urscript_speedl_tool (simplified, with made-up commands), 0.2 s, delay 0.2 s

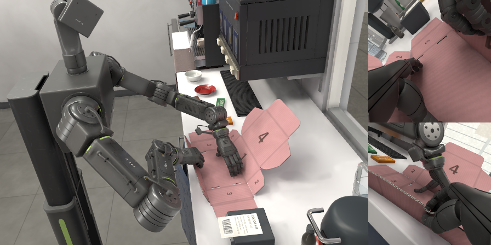R -32 793 1031, 14 91 40, 92 -27 29, 1, tips 14 35 102, 18 48 104, 3 49 104, -10 51 102, -23 53 92. L 87 843 1056, 2 100 -2, -33 2 94, 81, tips 13 31 89, 17 -110 89, 3 -110 91, -11 -111 88, -26 -105 70. Base. Camera 1725, -4 51 86, 100 8 0

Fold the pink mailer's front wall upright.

right: speedl(in_tool([-0.009, 0.033, 0.004, 0.59, 0.03, 0.22]), a=5)
right: rq_move(255)
right: set_thumb([0.017, 0.085, -0.071])
right: set_index([-0.001, -0.053, -0.031])
right: set_middle([0.005, -0.029, -0.012])
right: set_ring([0.000, 0.000, 0.000])
right: set_little([0.000, 0.000, 0.000])
left: speedl(in_tool([0.000, 0.000, 0.000, 0.00, 0.00, 0.00]), a=5)
left: rq_move(0)
left: set_thumb([0.006, 0.000, 0.001])
left: set_index([0.000, 0.000, 0.000])
left: set_middle([0.000, 0.000, 0.000])
left: set_ring([0.000, 0.000, 0.000])
left: set_little([0.000, 0.000, 0.000])
set_base([0.000, 0.000, 0.00])
